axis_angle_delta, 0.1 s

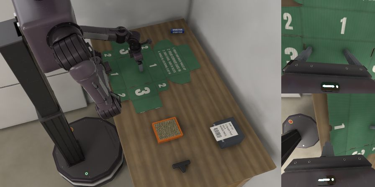R 239 46 43, 24 -4 -97, 96 -14 25, 0. L 468 104 16, 12 -2 -99, -16 -99 0, 110. Base. Camera 8 -861 1235, 25 51 -82, 90 -44 0

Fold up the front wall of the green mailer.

right position: -1.0 0.2 -1.7; rotation: -0.01 0.98 -0.21 0.4
left position: -0.5 0.1 -1.2; rotation: 0.40 0.91 -0.09 0.7; gripper: 11.0
base: 0.0 0.0 0.0
